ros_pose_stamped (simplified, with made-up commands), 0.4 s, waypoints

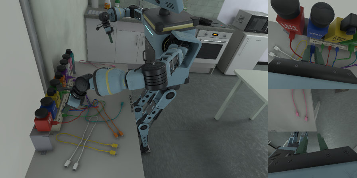R 312 -396 205, -32 27 -91, -6 -96 -27, 34. L 615 387 166, 52 -6 -85, -10 -100 1, 15. Base. Camera 471 1011 798, -23 -75 -62, -97 20 13
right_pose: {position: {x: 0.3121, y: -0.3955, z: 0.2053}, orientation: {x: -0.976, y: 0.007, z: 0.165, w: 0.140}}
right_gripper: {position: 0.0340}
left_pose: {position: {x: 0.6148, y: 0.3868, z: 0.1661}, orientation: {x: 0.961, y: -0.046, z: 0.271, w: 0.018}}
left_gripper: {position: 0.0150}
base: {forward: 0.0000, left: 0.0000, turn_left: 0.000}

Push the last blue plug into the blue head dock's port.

right_pose: {position: {x: 0.3121, y: -0.3955, z: 0.2051}, orientation: {x: -0.976, y: 0.007, z: 0.166, w: 0.139}}
left_pose: {position: {x: 0.6327, y: 0.3852, z: 0.1644}, orientation: {x: 0.959, y: -0.044, z: 0.280, w: 0.013}}
left_gripper: {position: 0.0000}
base: {forward: 0.0001, left: 0.0000, turn_left: 0.000}
